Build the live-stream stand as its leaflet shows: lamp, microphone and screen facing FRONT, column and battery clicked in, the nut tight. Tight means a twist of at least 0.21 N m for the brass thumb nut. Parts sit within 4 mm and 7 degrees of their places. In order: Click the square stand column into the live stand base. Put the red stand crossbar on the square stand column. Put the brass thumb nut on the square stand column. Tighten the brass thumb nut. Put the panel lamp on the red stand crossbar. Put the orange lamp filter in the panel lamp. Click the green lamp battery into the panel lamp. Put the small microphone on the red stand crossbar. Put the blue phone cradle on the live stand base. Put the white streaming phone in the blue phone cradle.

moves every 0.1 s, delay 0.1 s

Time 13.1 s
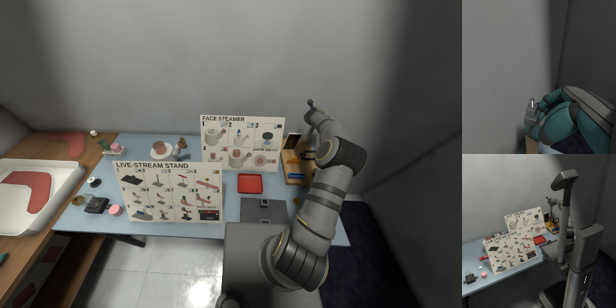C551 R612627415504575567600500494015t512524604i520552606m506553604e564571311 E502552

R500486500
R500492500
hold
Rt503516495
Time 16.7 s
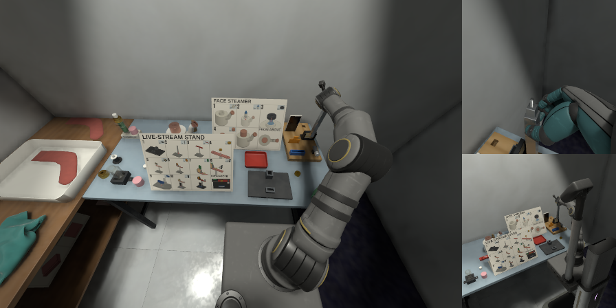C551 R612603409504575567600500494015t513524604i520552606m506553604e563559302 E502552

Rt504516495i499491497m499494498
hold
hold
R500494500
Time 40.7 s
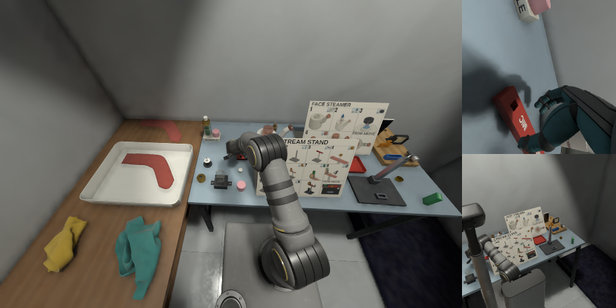C551 R521670393548588497506500600051t513507605i520571605m505571606e520572316 E502552

R523498499
R513499499
hold
R502500500
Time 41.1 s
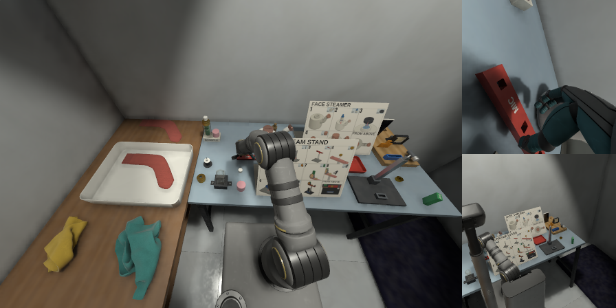C551 R530669393545589498506500600051t513508604i520571605m505571606e524569316 E502552

hold
hold
R502504499500498500500t500502500i499499500m500499500
R503508498500497500500t500506500i499496500m500497499
R503513497t500505500i500495500m500495500
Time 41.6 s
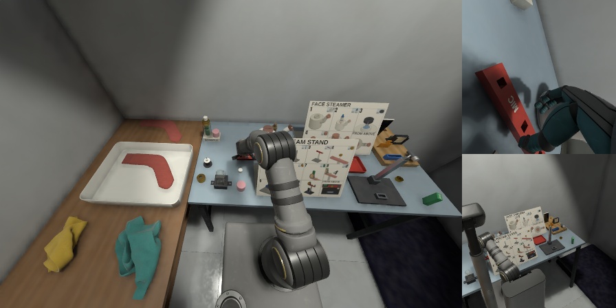C551 R531670393545589498505500600049t513509604i520570605m505570605e524569316 E502552

R503515498i500498500m500498500
R502514499i500498500m500499500
R501511500t500504500i500495500m500495500
R501507500
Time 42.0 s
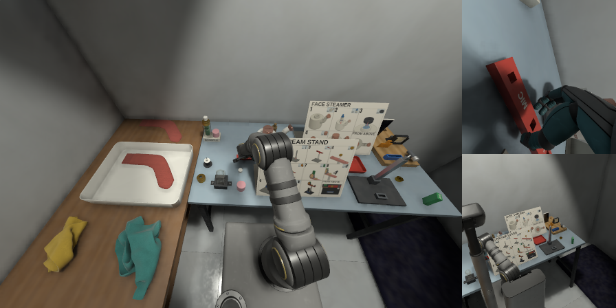C551 R531674392545589499503500600042t513513604i520567605m505567605e523571317 E502552

Rt500504500i500495500m500495500
Rt500504500i500495500m500495500
Rt500499500m500495500
Ri500495500m500495500
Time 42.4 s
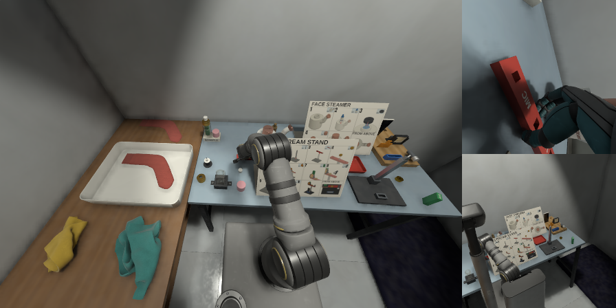C551 R531675392545589499503499600032t513517605i520561605m505560605e523572317 E502552

Ri500495500m501500500
Ri500495500m500501500
Ri500495500
R501500499
R501498499t500506499i500497499m500497499
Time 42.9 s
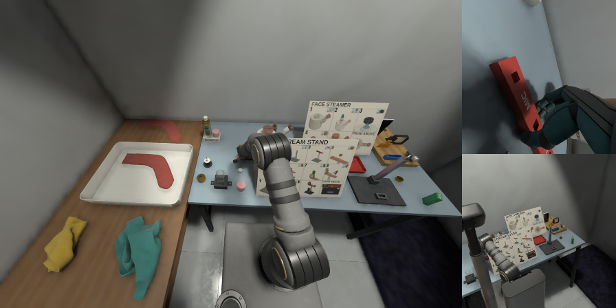C551 R531675392545589499503499600032t513514605i520558606m505559606e523572317 E502552

R501494499t501512498i500495498m500494498
R500490499t501514498i500495498m500494498
R500486500t500510499m500496499
R500485500
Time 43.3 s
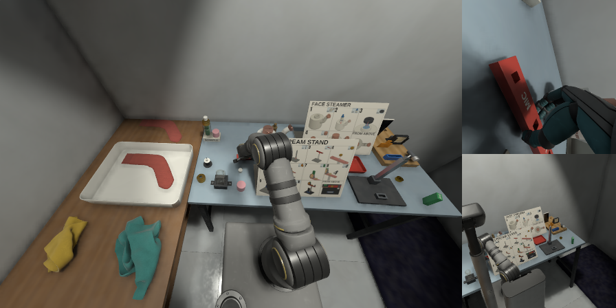C551 R531674392545589499503500600028t513516604i520557605m505557605e523571317 E502552

R501488500i499494499
Rt501511498m500495499
Rt501512497i499493498m500494498
Rt501514497
